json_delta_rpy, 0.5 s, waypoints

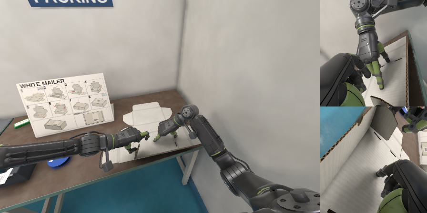R 479 -180 863, 19 -3 -98, 10 99 -1, 70, tips 16 -10 122, 15 106 124, 6 44 74, -10 40 66, -22 39 60. L 439 -48 925, 11 -42 -90, -26 86 -43, 34, tips 15 -13 110, 15 -80 110, 7 -44 74, -10 -40 66, -21 -39 60. Base. Head -18 40. Camera 98 -27 1428, 73 -24 -64, -31 -95 0

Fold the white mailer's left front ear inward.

{"right": {"position": {"x": -1.9, "y": -2.3, "z": -20.3}, "rotation": {"roll": -3.4, "pitch": 1.4, "yaw": -0.4}, "grip": 0.57, "thumb": {"thumb_x": 1.8, "thumb_y": 1.9, "thumb_z": 0.4}, "index": {"index_x": 3.3, "index_y": -13.9, "index_z": 4.0}, "middle": {"middle_x": 0.0, "middle_y": 0.0, "middle_z": -0.1}, "ring": {"ring_x": -0.3, "ring_y": 0.0, "ring_z": 0.2}, "little": {"little_x": 0.2, "little_y": 0.0, "little_z": -0.1}}, "left": {"position": {"x": -35.0, "y": -26.5, "z": -15.0}, "rotation": {"roll": 0.2, "pitch": 0.2, "yaw": -14.9}, "thumb": {"thumb_x": 1.0, "thumb_y": 0.0, "thumb_z": -1.0}, "index": {"index_x": 0.1, "index_y": -0.5, "index_z": -0.1}, "middle": {"middle_x": 0.0, "middle_y": 0.0, "middle_z": 0.1}, "ring": {"ring_x": 0.0, "ring_y": -0.1, "ring_z": -0.1}, "little": {"little_x": 0.3, "little_y": 0.0, "little_z": -0.1}}}
